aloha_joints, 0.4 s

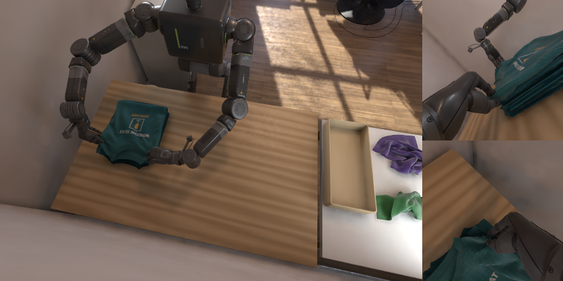R joints 74 50 -73 73 -107 84 -79, 565 -352 108, 1 55 -83, 21 -82 -54, 0, tips 15 40 125, 23 53 127, 2 49 126, -12 47 121, -28 49 109. L joints 58 8 -55 46 122 -56 -90, 573 -82 89, 10 -61 -79, -1 79 -61, 0, tips 16 -36 126, 21 -51 126, 9 -51 127, -13 -47 122, -28 -49 109. Torso joints 312. Base. Camera 840 287 1070, -39 -11 -92, -24 97 -1
[1.009, 0.146, -0.957, 0.807, 2.123, -0.976, -1.565, 0.00, 0.016, -0.036, 0.126, 0.021, -0.051, 0.126, 0.009, -0.051, 0.127, -0.013, -0.047, 0.122, -0.028, -0.049, 0.109, 1.297, 0.879, -1.276, 1.266, -1.870, 1.457, -1.373, 0.00, 0.015, 0.040, 0.125, 0.023, 0.053, 0.127, 0.002, 0.049, 0.126, -0.012, 0.047, 0.121, -0.028, 0.049, 0.109, 0.312, 0.000, 0.000, 0.000]

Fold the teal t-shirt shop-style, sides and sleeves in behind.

[1.012, 0.129, -0.957, 0.798, 2.116, -0.968, -1.562, 0.00, 0.020, -0.077, 0.104, 0.019, -0.027, 0.114, 0.005, -0.038, 0.120, -0.013, -0.047, 0.122, -0.028, -0.050, 0.109, 1.292, 0.876, -1.271, 1.219, -1.847, 1.457, -1.410, 0.00, 0.020, 0.077, 0.104, 0.019, 0.028, 0.115, 0.005, 0.039, 0.120, -0.012, 0.047, 0.121, -0.028, 0.049, 0.109, 0.312, 0.000, 0.000, 0.000]
